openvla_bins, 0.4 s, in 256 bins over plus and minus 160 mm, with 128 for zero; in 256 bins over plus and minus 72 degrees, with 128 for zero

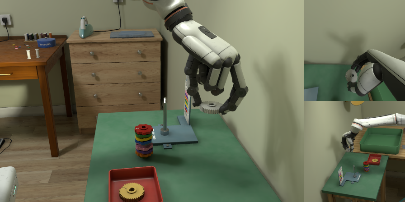R 141 2 707, 1 93 38, 87 18 -46, 49, tips 21 31 176, 34 102 178, 9 101 177, -14 60 80, -31 60 73. Base. Camera 454, -1 -92 -39

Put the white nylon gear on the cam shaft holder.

106 103 155 128 85 110 64 128 128 128 128 128 128 128 128 128 128 129 127 128 128 128 128 128 128
